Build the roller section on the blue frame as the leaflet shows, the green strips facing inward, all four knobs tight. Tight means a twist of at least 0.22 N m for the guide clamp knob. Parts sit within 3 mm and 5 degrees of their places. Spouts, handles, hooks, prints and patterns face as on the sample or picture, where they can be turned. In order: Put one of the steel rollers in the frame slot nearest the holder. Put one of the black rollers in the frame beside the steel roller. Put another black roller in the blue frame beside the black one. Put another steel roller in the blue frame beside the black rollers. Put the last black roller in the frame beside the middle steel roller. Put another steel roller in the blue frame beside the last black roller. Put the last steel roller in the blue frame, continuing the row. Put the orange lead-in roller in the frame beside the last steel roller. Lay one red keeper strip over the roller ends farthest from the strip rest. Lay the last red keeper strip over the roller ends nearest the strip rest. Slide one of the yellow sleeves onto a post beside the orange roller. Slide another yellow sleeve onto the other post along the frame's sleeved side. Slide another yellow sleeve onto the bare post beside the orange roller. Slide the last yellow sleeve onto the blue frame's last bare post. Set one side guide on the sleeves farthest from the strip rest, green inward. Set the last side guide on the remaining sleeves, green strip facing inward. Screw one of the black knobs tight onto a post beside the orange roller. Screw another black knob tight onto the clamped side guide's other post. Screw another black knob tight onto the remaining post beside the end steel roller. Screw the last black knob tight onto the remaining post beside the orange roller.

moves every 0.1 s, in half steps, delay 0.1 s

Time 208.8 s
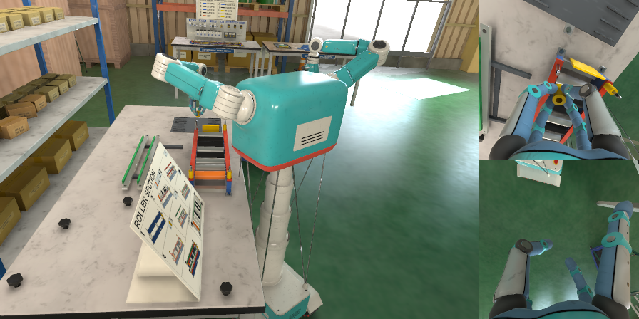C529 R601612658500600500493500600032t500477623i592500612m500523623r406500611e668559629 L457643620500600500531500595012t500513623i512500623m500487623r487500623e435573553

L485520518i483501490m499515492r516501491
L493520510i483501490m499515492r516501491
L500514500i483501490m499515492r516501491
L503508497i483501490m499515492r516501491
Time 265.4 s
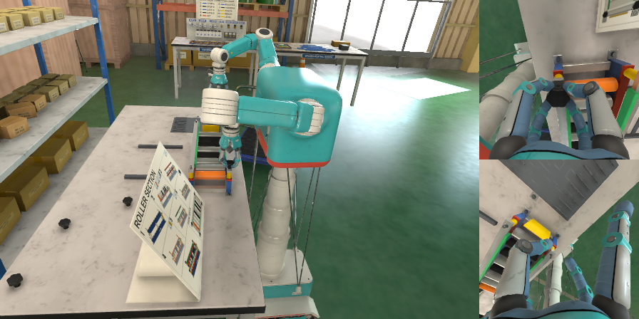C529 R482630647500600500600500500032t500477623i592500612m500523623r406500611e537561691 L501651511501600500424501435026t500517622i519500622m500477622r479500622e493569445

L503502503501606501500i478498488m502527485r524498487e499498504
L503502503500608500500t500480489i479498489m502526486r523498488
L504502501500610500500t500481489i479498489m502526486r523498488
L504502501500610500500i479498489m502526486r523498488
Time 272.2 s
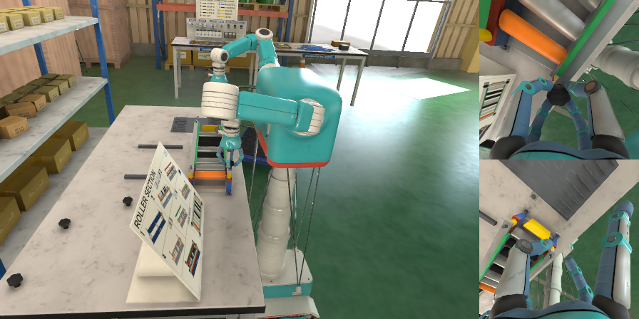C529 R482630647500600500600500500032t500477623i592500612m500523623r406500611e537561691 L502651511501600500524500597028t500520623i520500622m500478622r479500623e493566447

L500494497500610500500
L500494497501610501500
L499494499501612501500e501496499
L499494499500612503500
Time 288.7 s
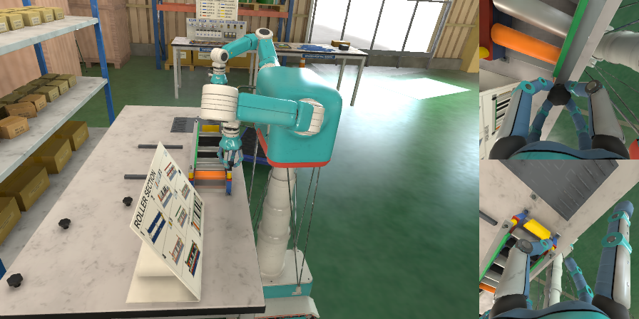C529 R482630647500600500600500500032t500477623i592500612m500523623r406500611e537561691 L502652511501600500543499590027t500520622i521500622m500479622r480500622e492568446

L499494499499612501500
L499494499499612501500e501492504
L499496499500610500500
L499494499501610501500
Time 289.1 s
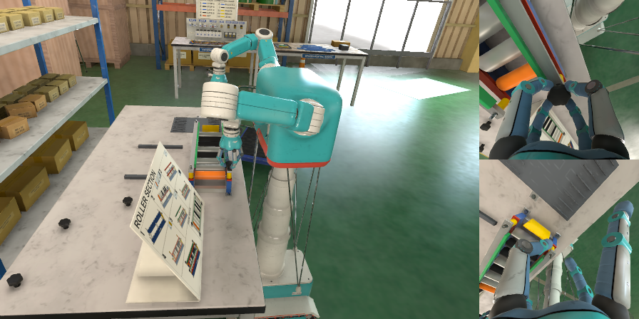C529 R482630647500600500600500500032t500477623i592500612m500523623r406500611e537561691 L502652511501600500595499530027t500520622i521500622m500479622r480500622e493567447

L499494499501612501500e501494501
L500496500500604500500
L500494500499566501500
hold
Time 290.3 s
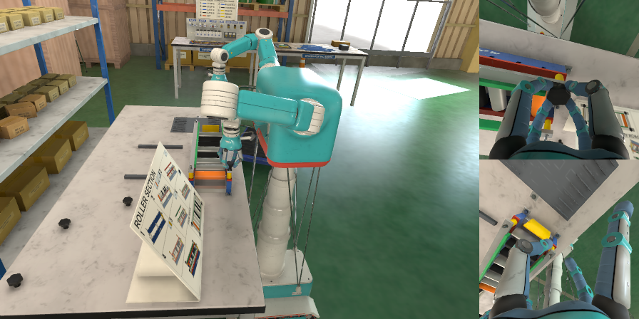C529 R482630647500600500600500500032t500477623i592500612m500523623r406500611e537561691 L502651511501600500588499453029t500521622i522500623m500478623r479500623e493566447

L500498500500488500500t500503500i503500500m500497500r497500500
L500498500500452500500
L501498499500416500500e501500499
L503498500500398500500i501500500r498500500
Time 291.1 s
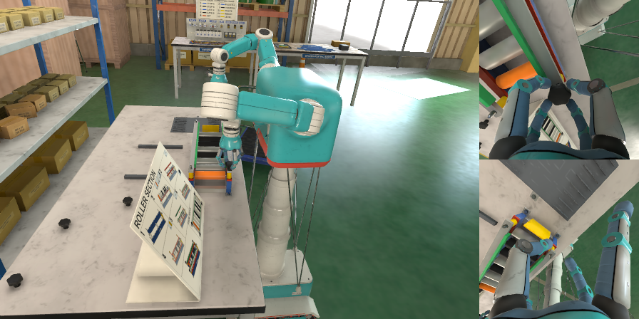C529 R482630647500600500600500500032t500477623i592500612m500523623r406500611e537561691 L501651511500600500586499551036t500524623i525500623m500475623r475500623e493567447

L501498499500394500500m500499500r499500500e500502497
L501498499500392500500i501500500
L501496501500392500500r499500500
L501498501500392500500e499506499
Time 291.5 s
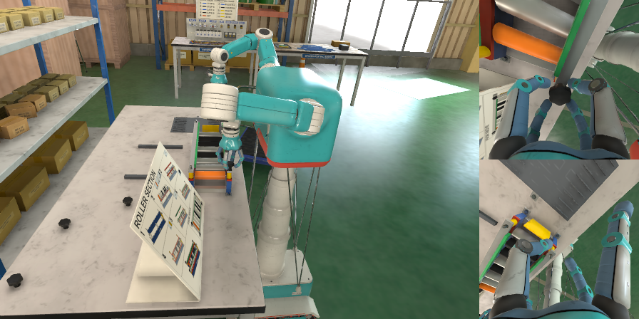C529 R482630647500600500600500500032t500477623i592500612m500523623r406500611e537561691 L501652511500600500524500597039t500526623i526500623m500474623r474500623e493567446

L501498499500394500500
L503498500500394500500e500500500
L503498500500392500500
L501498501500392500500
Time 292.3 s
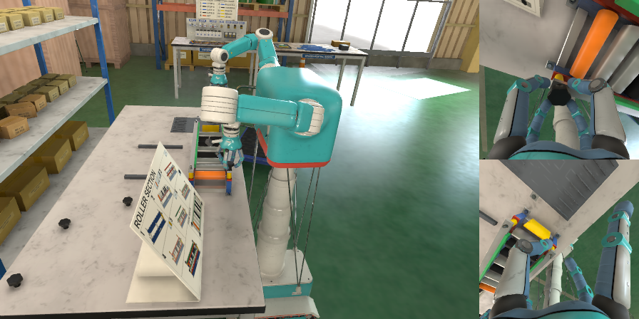C529 R482630647500600500600500500032t500477623i592500612m500523623r406500611e537561691 L501652511500600500403500524039t500526623i527500623m500474623r473500623e493569446

L501496499500392500500
L500496500499394499500
L501498501499394499500t500497500i496500500m500503500r503500500
L501498501500392500500t500496500m500504500r504500500e499504499
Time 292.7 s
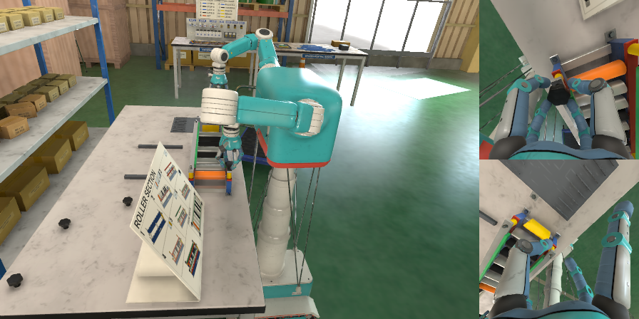C529 R482630647500600500600500500032t500477623i592500612m500523623r406500611e537561691 L501651511501600500415501448039t500526623i527500623m500474623r474500623e493570445

L503498500500400500500i496500500r504500500
L501498499500442500500t500496500i495500500m500504500r504500500
L500498500500490500500t500496500i495500500m500504500r504500500
L500498500500546500500t500500501i499500500m500501500r501500500
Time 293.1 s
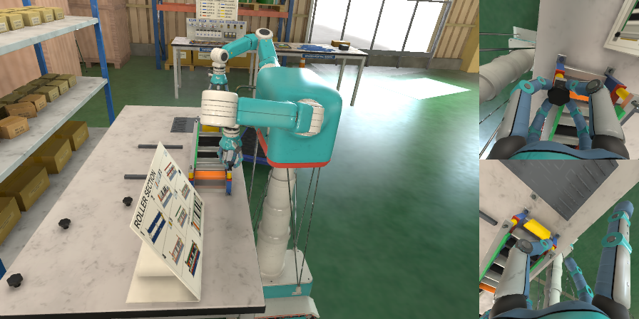C529 R482630647500600500600500500032t500477623i592500612m500523623r406500611e537561691 L501651511501600500455500411031t500522623i522500623m500477623r477500623e492571445

L500498500500588500500t500495498i490500496m500510496r509500496e500492503
L500498500500608500500t500489494i481500490m500519491r518500491
L500498500501612501500t500484491i476500486m500524487r524500487
L500498500501612501500i477500487r523500488e500496503
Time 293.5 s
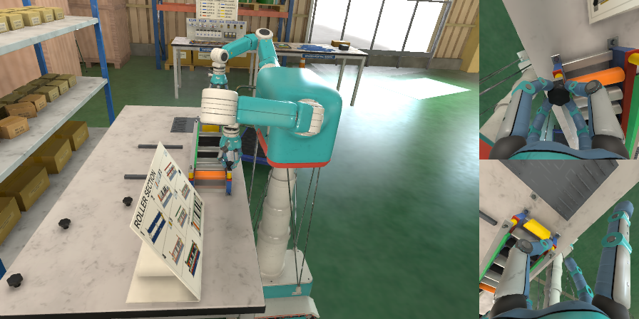C529 R482630647500600500600500500032t500477623i592500612m500523623r406500611e537561691 L501652511501600500411501455028t500520622i521500623m500479623r479500622e492570445

L500496500501610501500t500486493i478500488
L500496500499610501500
L501496499499610501500e500494503
L501496499500612500500
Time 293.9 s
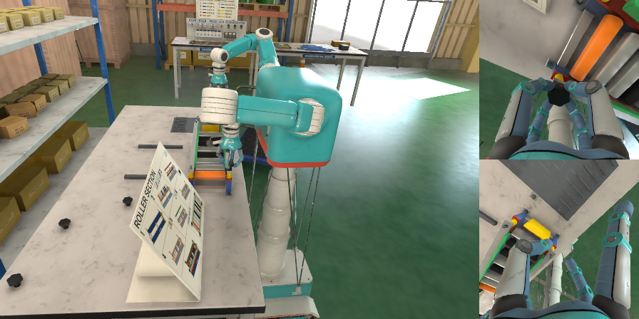C529 R482630647500600500600500500032t500477623i592500612m500523623r406500611e537561691 L501652511501600500406500534027t500520622i520500622m500479622r479500622e492569445

L501496499500612500500
L501496499500612500500e501490501
L501496499501610501500
L501496499500610500500
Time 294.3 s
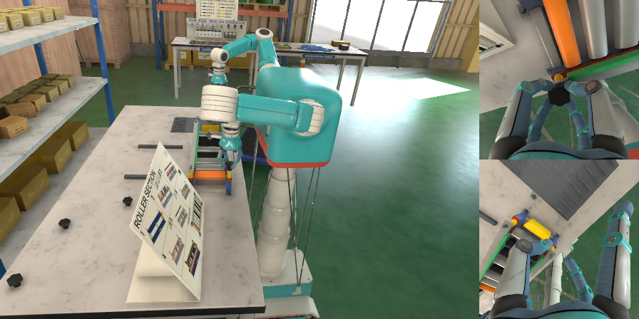C529 R482630647500600500600500500032t500477623i592500612m500523623r406500611e537561691 L501652511501600500460500592027t500520622i520500622m500479622r479500622e492568446

L501496499500612500500e500494500
L501496499500612500500
L501496499501612501500
L500496497501612501500e503494500
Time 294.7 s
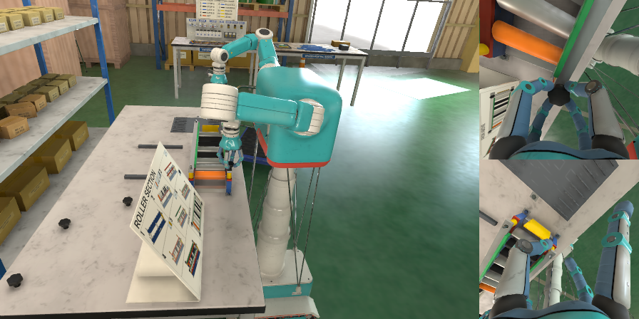C529 R482630647500600500600500500032t500477623i592500612m500523623r406500611e537561691 L501652511501600500540499592027t500520622i520500622m500479622r479500622e492567447

L500496497500610500500
L500496497499610501500
L500496497500612500500
L499496499500612500500e500494500
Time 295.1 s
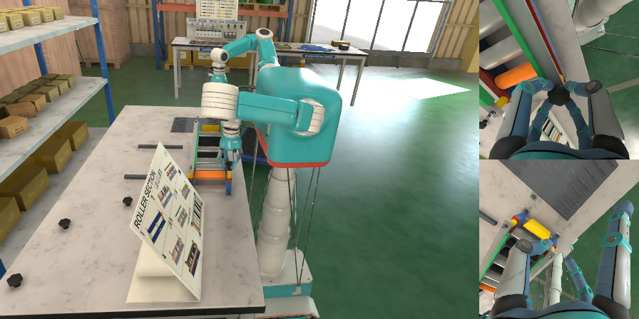C529 R482630647500600500600500500032t500477623i592500612m500523623r406500611e537561691 L502652511501600500594499534027t500520622i520500622m500479622r479500622e493567447

L499496499501604501500
L499496499501566501500
L499496499500526500500
hold
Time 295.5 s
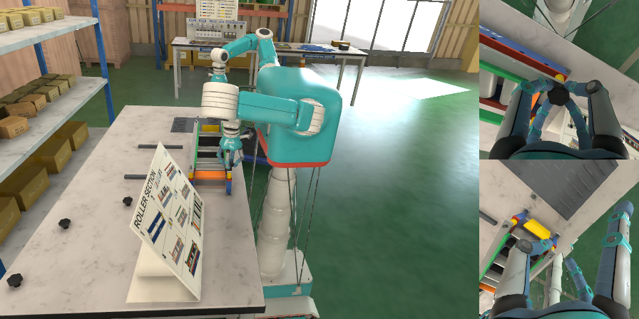C529 R482630647500600500600500500032t500477623i592500612m500523623r406500611e537561691 L502652511501600501597499476027t500520622i521500622m500479622r479500622e493567447

hold
L499496499500540503500e501492504
L499496499500574503500
L499496499500558500500
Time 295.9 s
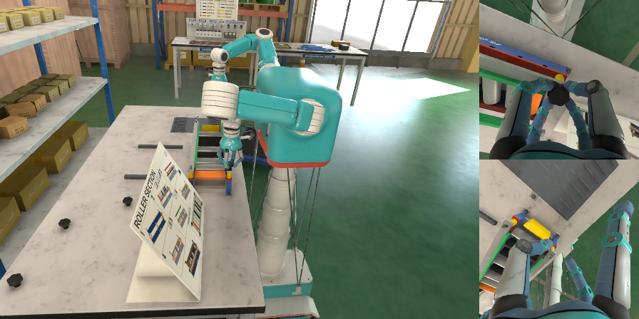C529 R482630647500600500600500500032t500477623i592500612m500523623r406500611e537561691 L502652511500600500591500459027t500520622i521500622m500479622r479500622e493566447

hold
L499496499500506500500
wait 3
Lt500490495i485500493m500515493r515500493
Lt500498499i496500499m500504499r504500499
Lt500501500i501500500m500499500r499500500
L500496500t500502500i502500500m500498500r498500500
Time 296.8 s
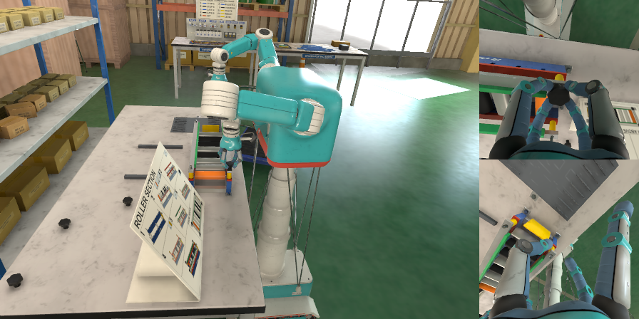C529 R482630647500600500600500500032t500477623i592500612m500523623r406500611e537561691 L502652511501600500583499445029t500521622i522500623m500478622r479500622e493566447

Lt500503500i502500500m500497500r496500500
Lt500505500i505500500m500495500r494500500
Lt500506500i506500499m500494500r494500500
Li505500499
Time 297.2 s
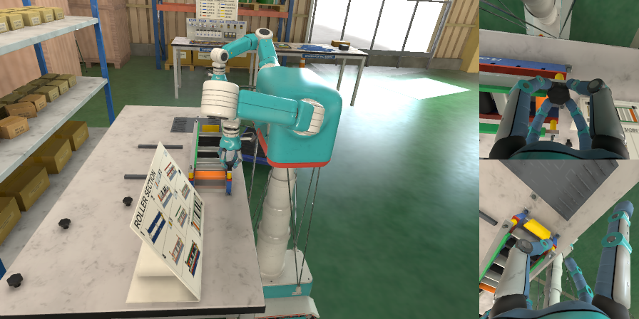C529 R482630647500600500600500500032t500477623i592500612m500523623r406500611e537561691 L501651511501600500583500444036t500525623i525500623m500475623r476500623e493566447

Li503500500
Lr498500501
hold
hold
L500470500
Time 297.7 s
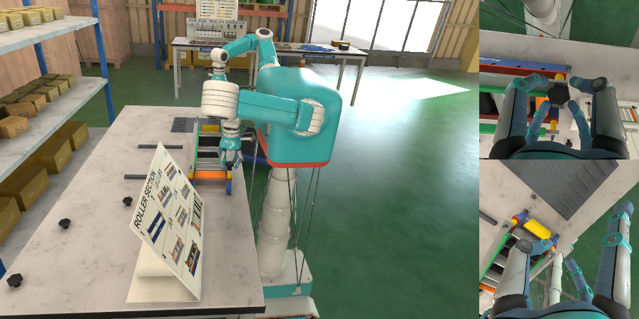C529 R482630647500600500600500500032t500477623i592500612m500523623r406500611e537561691 L501651511501600500582500443045t500530623i530500623m500471623r470500623e493566447

L500442500500498500500
L503438500500486500500
L503450500499474501500
L501466499499468501500e513474501
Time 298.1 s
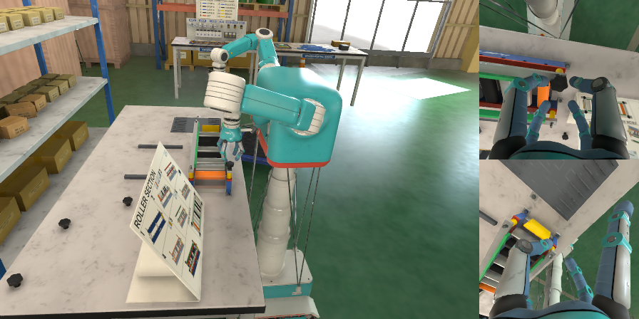C529 R482630647500600500600500500032t500477623i592500612m500523623r406500611e537561691 L501642511501600500586500449045t500530623i530500623m500471623r470500624e496560445

L500480500500468500500e510480501
L501490501500474500500
L503492500500480500500
hold
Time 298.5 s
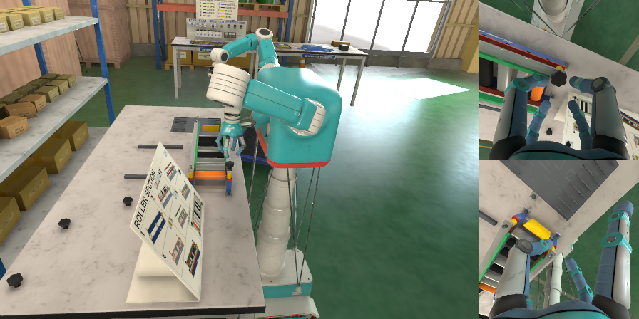C529 R482630647500600500600500500032t500477623i592500612m500523623r406500611e537561691 L501638511500600500595500468045t500530623i530500623m500471623r470500624e498555445

hold
hold
B500500505
B500500518
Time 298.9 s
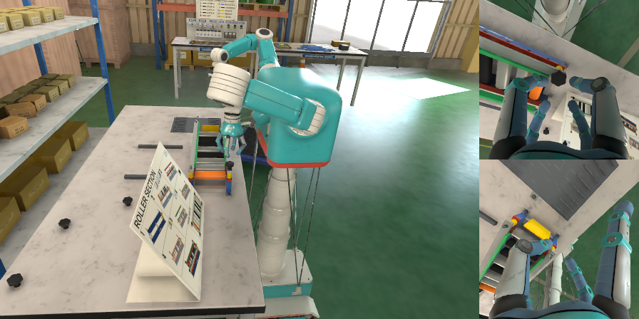C529 R482630647500600500600500500032t500477623i592500612m500523623r406500611e537561691 L501638511500600500596500471045t500530623i530500623m500471623r470500624e498555445

B500500533
R501498499 B500501538
B500502527
B503503512
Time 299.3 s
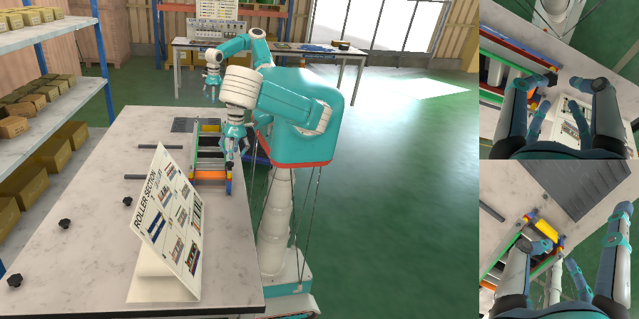C529 R476630641500600500600500507032t500477623i592500612m500523623r406500611e527561689 L505638507500600500597500478045t500530623i530500623m500471623r470500624e506555442

B514503503
B526504499
R494498497500500500500 B529503492
B521502487
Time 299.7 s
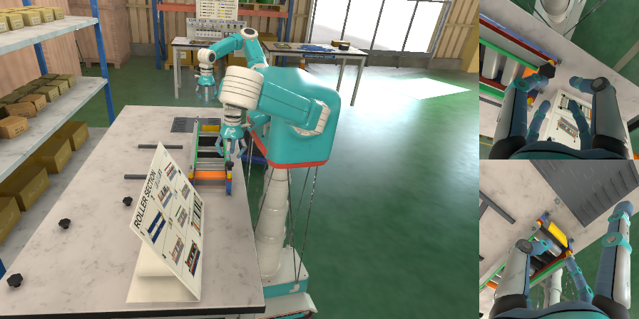C529 R465630636500600500599500512032t500477623i592500612m500523623r406500611e515561686 L500637503500600500598500482045t500530623i530500623m500471623r470500624e505555438

hold
R517494506
hold
hold
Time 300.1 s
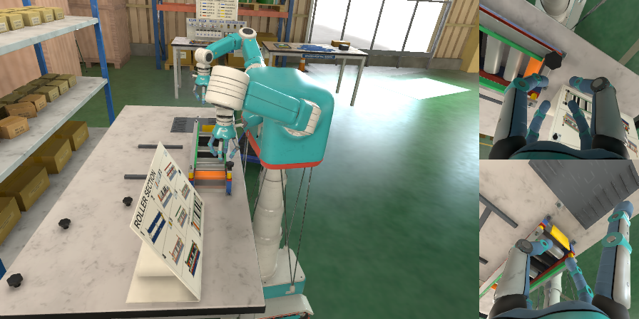C529 R464630637500600500600500509032t500477623i592500612m500523623r406500611e514561686 L496637504500600500598500479045t500530623i530500623m500471623r470500624e497555438

hold
hold
hold
hold
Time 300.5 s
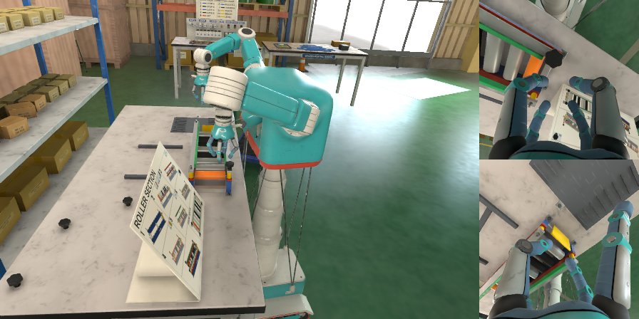C529 R463630637500600500600500509032t500477623i592500612m500523623r406500611e514561686 L494638504500600500598500480045t500530623i530500623m500471623r470500624e497555438

hold
B500500500
B500500496
B500500488
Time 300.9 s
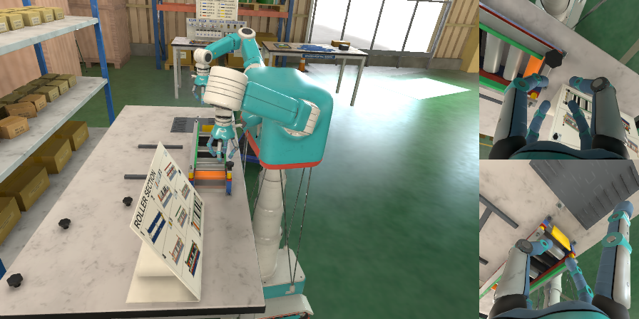C529 R463630637500600500600500509032t500477623i592500612m500523623r406500611e514561686 L494638503500600500598500480045t500530623i530500623m500471623r470500624e497555438

B499500476
B499500465
R506498503 B499498458
R501498501 B498497451
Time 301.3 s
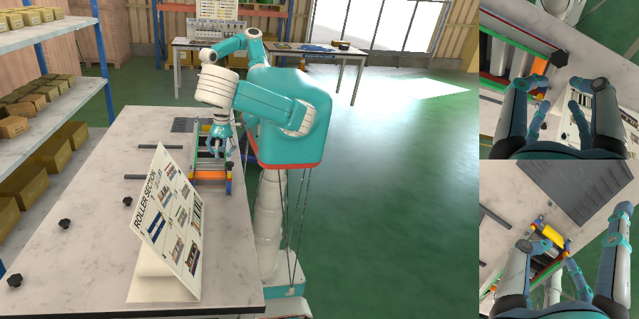C529 R471630642500600500600500502032t500477623i592500612m500523623r406500611e523561687 L492638507500600500596500473045t500530623i530500623m500471623r470500624e491555440

B498497442
L501498501 B499495434
R503498500 B499493429
L497498503 B498492424
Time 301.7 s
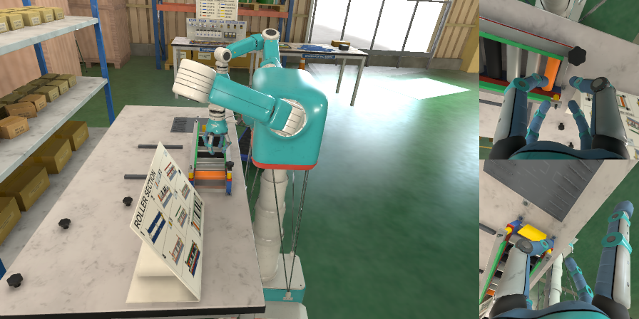C529 R489630653500600500599500485032t500477623i592500612m500523623r406500611e546561688 L487638516500600500590500457045t500530623i530500623m500471623r470500624e476555450

R501498501 B498491420
B498489417
B498486416
B498485416
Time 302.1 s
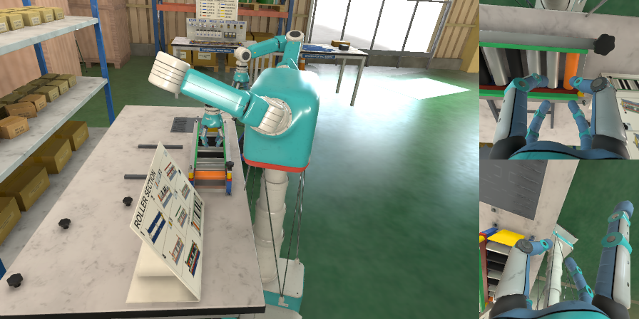C529 R515630663500600500593500464032t500477623i592500612m500523623r406500611e578560684 L482638530500600500578500438045t500530623i530500623m500471623r470500624e456555468

B498482415
B499480417
B501478418
B502477424
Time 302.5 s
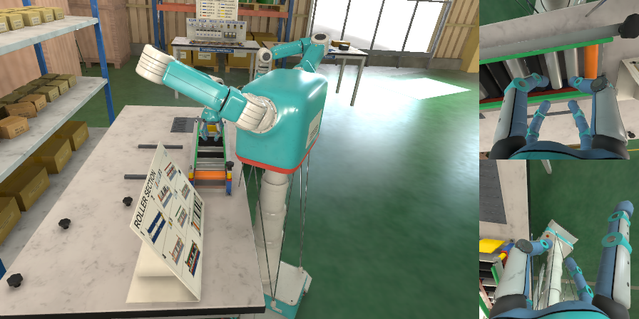C529 R544630666500600500582500443032t500477623i592500612m500523623r406500611e610560672 L481638545500600500562500421045t500530623i530500623m500471623r470500624e442555489

B502476437
B502474447
B502472454
R500498503 B501471464
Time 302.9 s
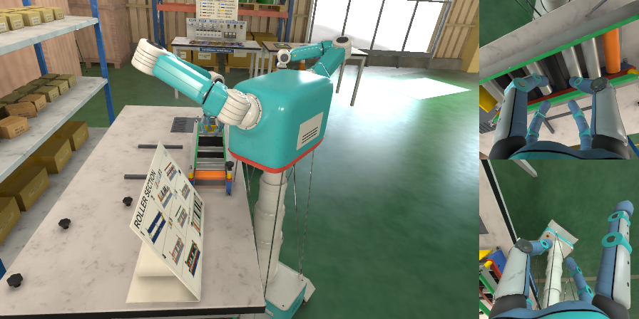C529 R566630665500600500569500428032t500477623i592500612m500523623r406500611e634560657 L481638558500600500545500411045t500530623i530500623m500471623r470500624e432555513

R499498501 B500470472
B500469476
B501468482
R501498501
